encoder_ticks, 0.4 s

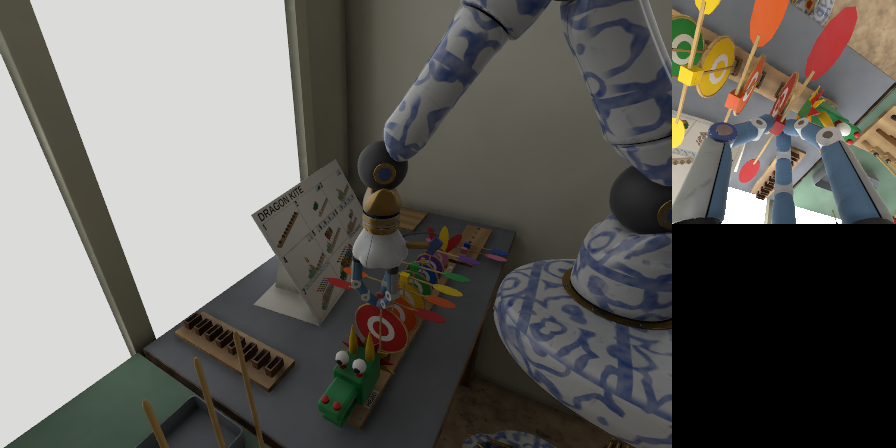R joints -17 25 10 122 -7 34 -58, 408 162 172, 0 0 -100, 1 100 0, 7, tips 0 -21 147, 7 3 145, -6 3 145. Torso joints 572. Base. Camera 186 618 592, 50 -73 -46, -84 -55 -4
1859,2333,2158,3432,1965,2431,1390,7,0,-21,147,7,3,145,-6,3,145,572,0,0,2048

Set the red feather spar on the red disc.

1860,2334,2158,3432,1966,2429,1389,14,0,-24,147,10,5,146,-9,5,146,572,0,0,2048
